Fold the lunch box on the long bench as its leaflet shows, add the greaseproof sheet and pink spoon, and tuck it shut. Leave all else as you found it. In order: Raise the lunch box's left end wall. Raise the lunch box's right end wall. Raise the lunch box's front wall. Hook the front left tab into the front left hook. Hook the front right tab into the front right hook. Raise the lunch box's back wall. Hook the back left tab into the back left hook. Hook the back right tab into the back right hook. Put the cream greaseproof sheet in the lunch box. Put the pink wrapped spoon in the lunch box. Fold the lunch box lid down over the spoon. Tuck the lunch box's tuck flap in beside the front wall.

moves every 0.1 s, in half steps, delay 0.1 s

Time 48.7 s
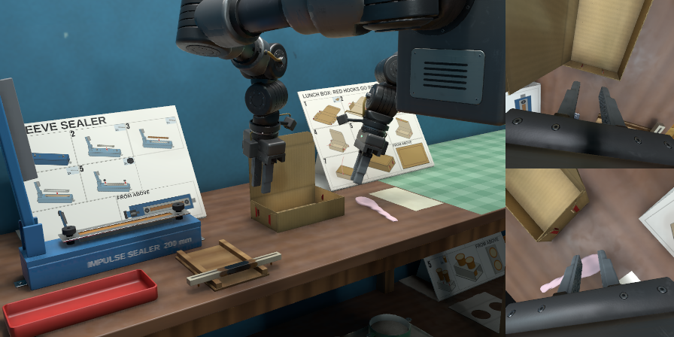C516 R566611605468594492502510600027e642517616 L501600565490598515551518416032e481507510

R572496513494560479500 L482488491
R572498515494560479500
R570498515494560479500e515486503
R567496511495562476500
R567494509495562476500 L497500496
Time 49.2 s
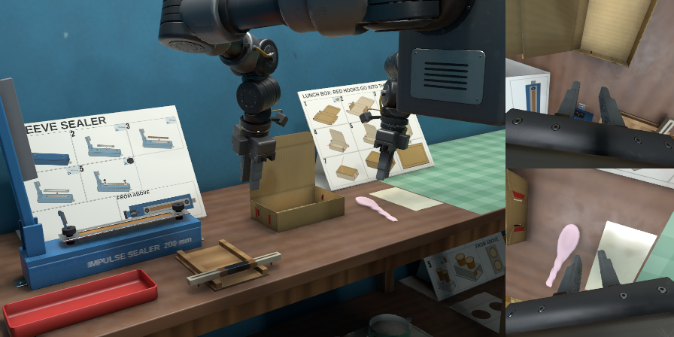C516 R584610608484599500555509583027e649515617 L497598563488597520551524417032e474505503

R569494507493562477500
R567494507494556481500
R542496506497536486500
R516500501499514494500
hold
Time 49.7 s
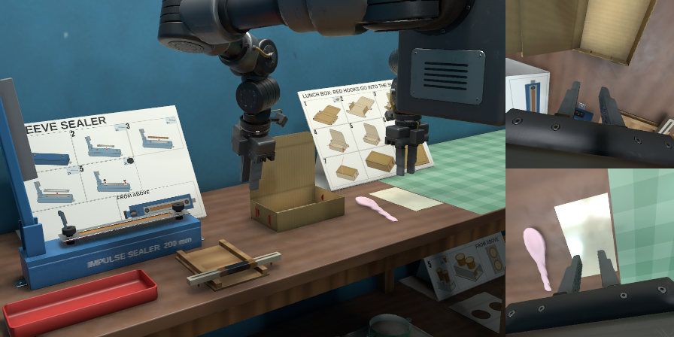C516 R598609610500600500586500551027e652513617 L496598563488597520551524417032e474505503

R500500498
hold
R502520502
R504554501
R504574499500498500500e488536492
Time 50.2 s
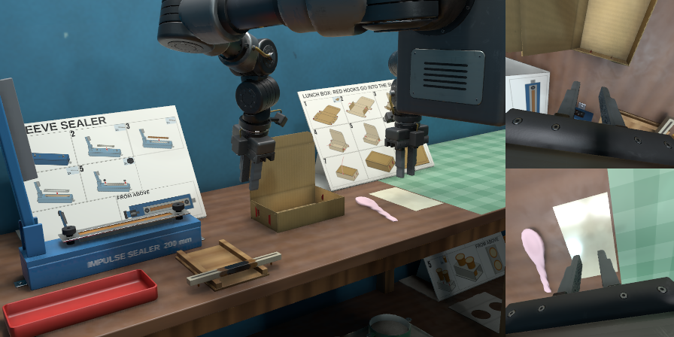C516 R598612610500600500586500551027e652514617 L496598563488597520551524417032e474505503

R502568500e488534492
R498548500
R500532498
R500516500
hold
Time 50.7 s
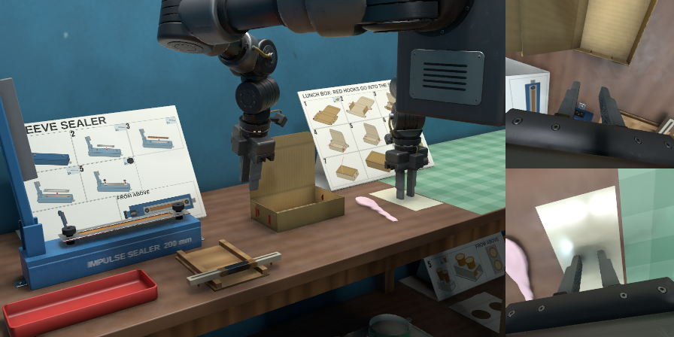C516 R599625610500600500585500552027e649522615 L496598563488597520551524417032e474505503

R500504500500500500490
R500504500500500500490
R500504500500500500490
hold
R502504502500500500493
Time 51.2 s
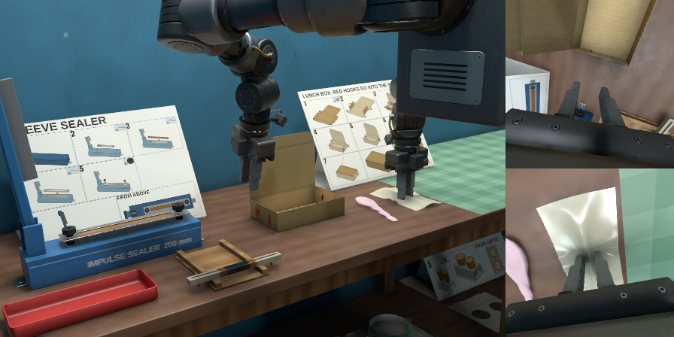C516 R599625610500600500585500552017e649523615 L496598563488597520551524417032e474505503

hold
R502504500500500500494
R502504500500500500495
hold
hold
R500504500500500500495
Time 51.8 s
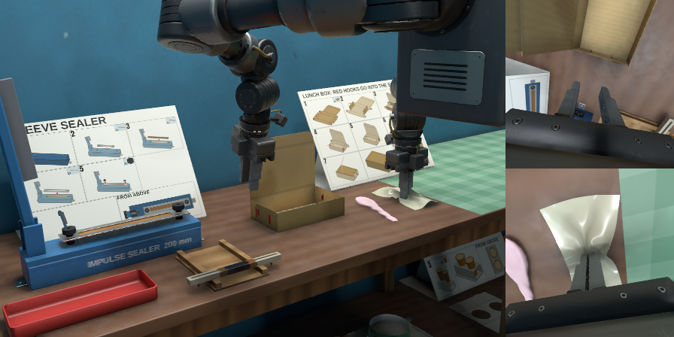C516 R599625610500600500585500552002e650523615 L496598563488597520551524417032e474505503

hold
hold
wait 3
R502484500
R502462500
R500434502
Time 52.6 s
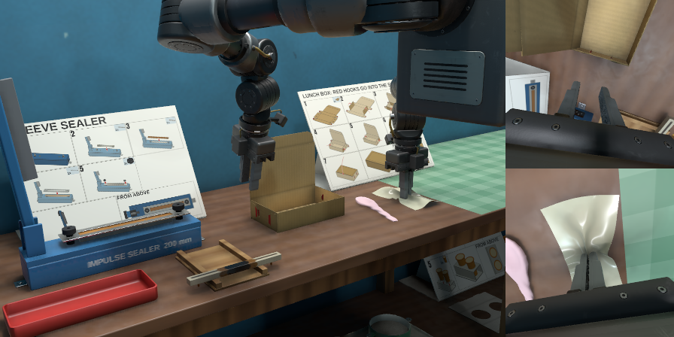C516 R599624610500600500585500552002e650522615 L496598563488597520551524417032e474505503

R497418496502496498500
R479428476506474497500
R460450453507452497500e446470504
R443466446509438496500e423476501
R433472450509434496500e405468496
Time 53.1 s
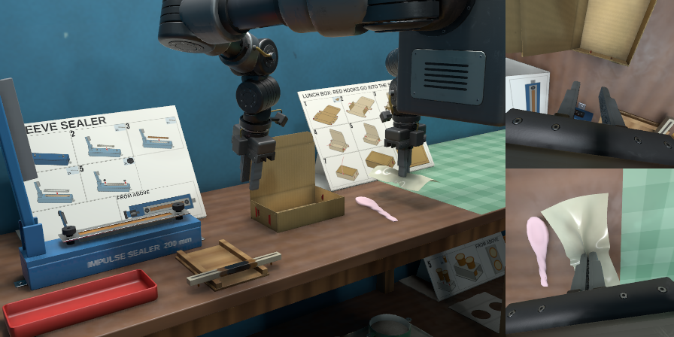C516 R595608605500600503575498566002e647513617 L496598563488597520551524417032e474505503

R432480452509436496500e400466491
R428480457512436498500e401468485
R425484460512436498500
R423486462510436498500
R419488463510434498500
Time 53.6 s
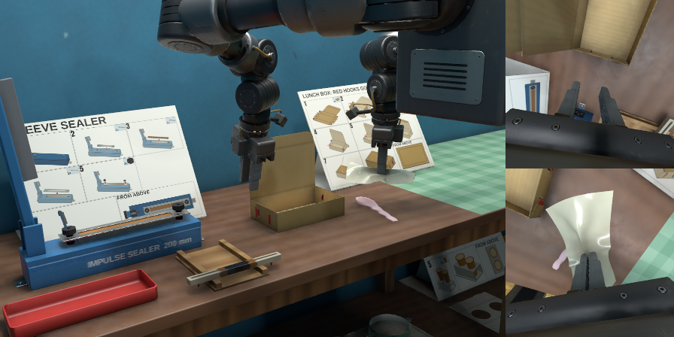C516 R577602593498599513527488596002e623506614 L496598563488597520551524417032e474505503

R418488465512436498500
R416490467512436498500
R414492468512436498500
R417494471510442498500e434486462
R415496474508450498500
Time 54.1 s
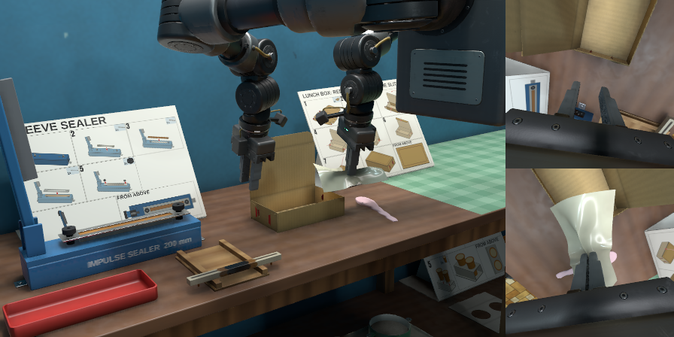C516 R556600584491598519470479593002e603504605 L496598563488597520551524417032e474505503

R415500480504472499500
R413504482
R414510488500498502500
R422514495
R451510499
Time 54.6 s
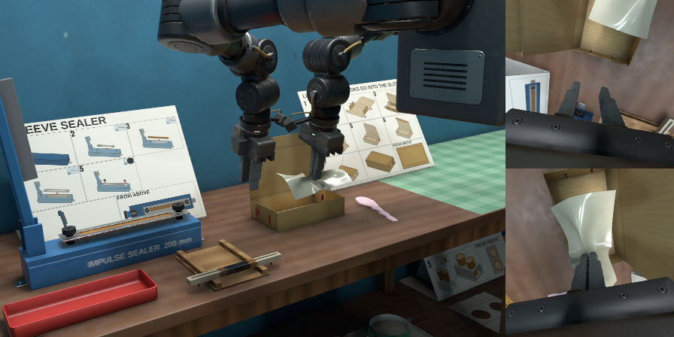C516 R533600579488597520449476583002e587504593 L496598563488597520551524417032e474505503

hold
hold
R502500502
hold
R499512504
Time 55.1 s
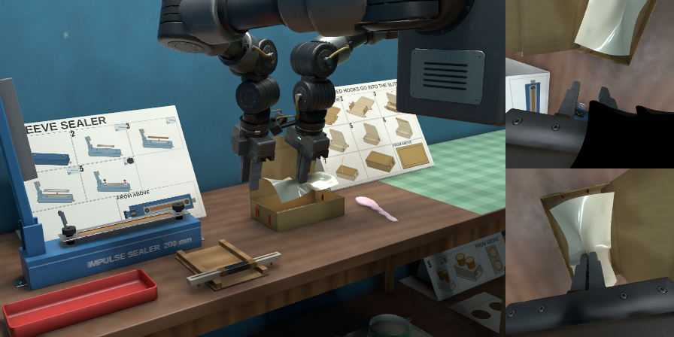C516 R527602579487597520449476583002e583506590 L496598563488597520551524417032e474505503

R492546514498500498500
R490576520495502497500e490550480
R491582518495502495500e489552474
R494574511493500495500e493550475
R498560502493500495500e493542477
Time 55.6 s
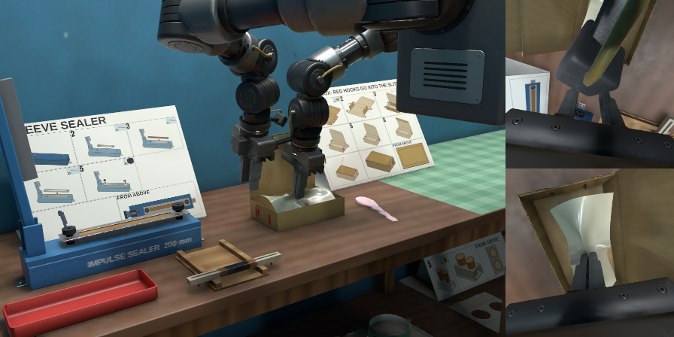C516 R525614583490598518449479584002e582514586 L496598563488597520551524417032e474504503

R500542500493500497522
R500522500
hold
hold
hold
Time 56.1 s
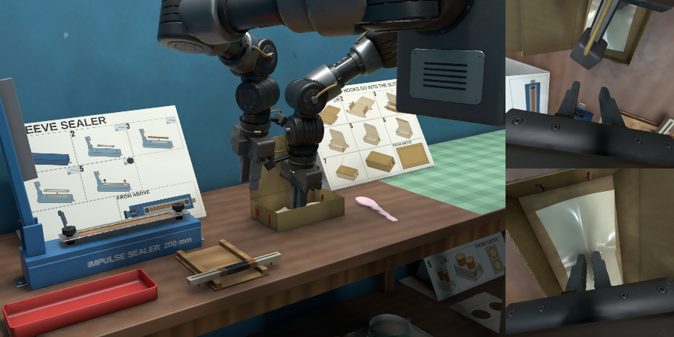C516 R525624583492599513449484584019e580521582 L496598563488597520551524417032e474505503

hold
hold
hold
R500470500
R500438500
R500422500
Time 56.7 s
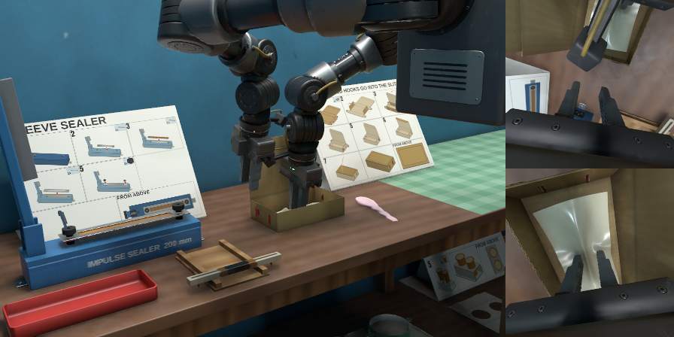C516 R525620583492599514449484584024e581520583 L496598563488597520551524417032e474505503

R506428499500496498521
R533456504497474496500
R561484509497450494500e544466550
R578502511497438493500e553472553
R582502511496436491500e552472547
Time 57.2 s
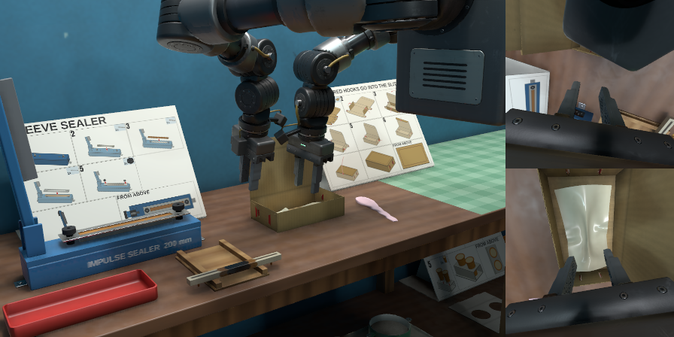C516 R533608584492599511430486570045e587508593 L496598563488597520551524417032e474504503

R583504508496436491500
R579502509497436493500
R579502509497438493500
R580500511497438493500
R582502511497436493500e555494532
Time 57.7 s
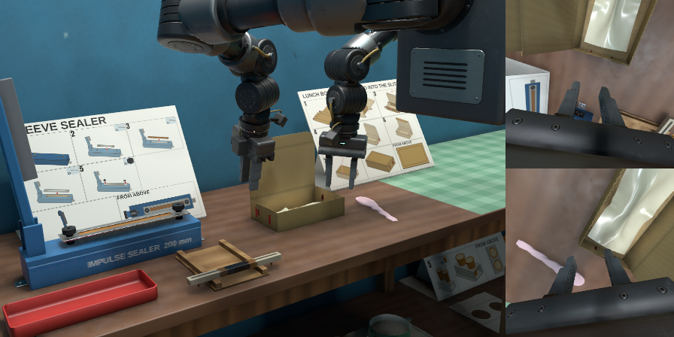C516 R554609587494600504402494521045e600502604 L496598563488597520551524417032e474504503

R582502511497436493500e557500530
R579502509498436492500e563512529
R573502510498440492500
R550502507497462494500
hold
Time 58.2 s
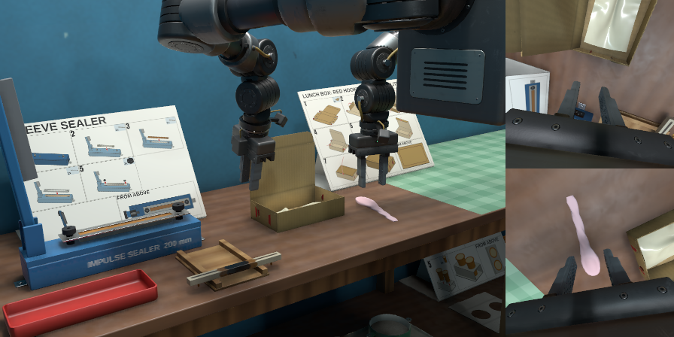C516 R574609590500600500405500467045e615502612 L496598563488597520551524417032e474505503

R502500500500498500500
hold
hold
R497536496500504500500
R497568493500506500500
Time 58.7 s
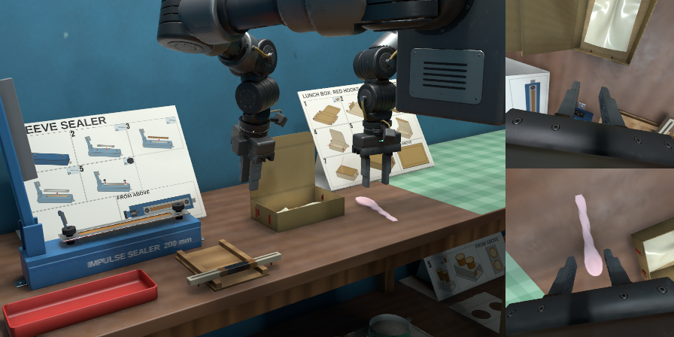C516 R574610590500600500406500465045e617502612 L496598563488597520551524417032e474504503

R498574492e494566489
R498552498502502500500e502556491
R500534500e503540493
R502522500
hold
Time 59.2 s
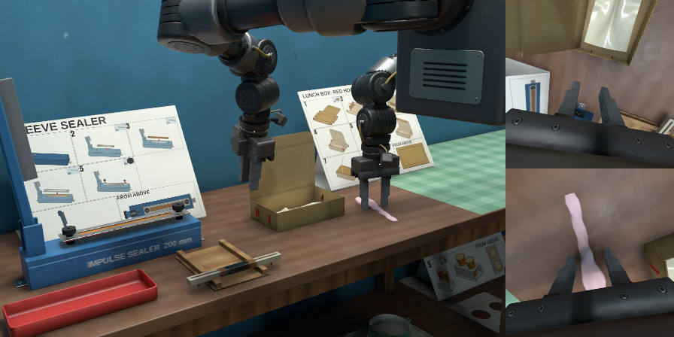C516 R574624589500600500405501468045e616515610 L496598563488597520551524417032e474505503

R500504500
hold
R500500500500500500460
R500500500500500500460
R500498500500500500460
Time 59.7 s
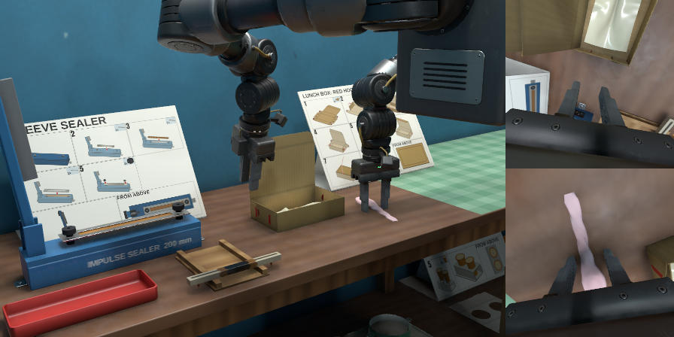C516 R574625589500600501405500467044e616516610 L496598563488597520551524417032e474505503

R500500500500500500462
hold
hold
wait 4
R500484498
R500464498
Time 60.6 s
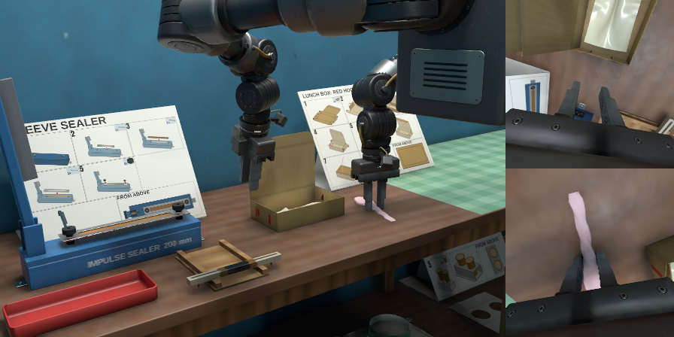C516 R574625589500600501405500467023e616516610 L496598563488597520551524417032e474505503

R500436500
R496420499500506500500
R477428496501528504500
R456450492502554510500
R441466489505568513500e471492489
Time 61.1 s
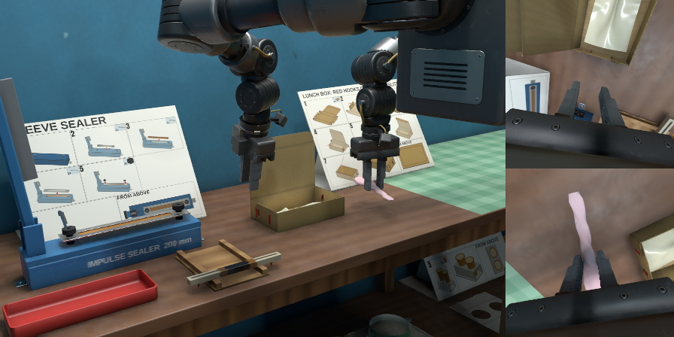C516 R572610588499600501403499475023e617507612 L496598563488597520551524417032e474505503

R435472488505572513500e460496483
R432478487505570513500e455500480
R432482487505570513500
R435486488507570513500
R433490489507572513500
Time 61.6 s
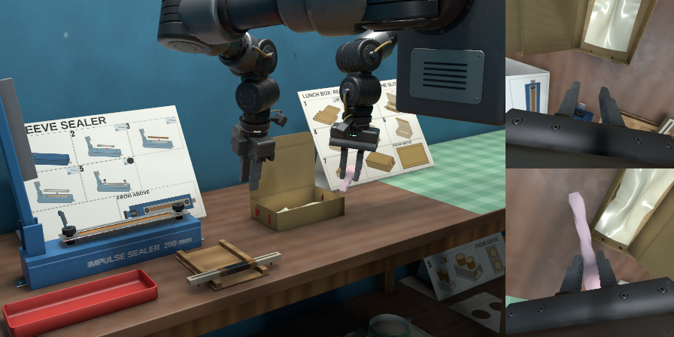C516 R556603585490599509407488536023e608506608 L496598563488597520551524417032e474505503

R432494487505572513500
R432496487505568513500
R434498486504550509500
R434504486503530506500
R436512484
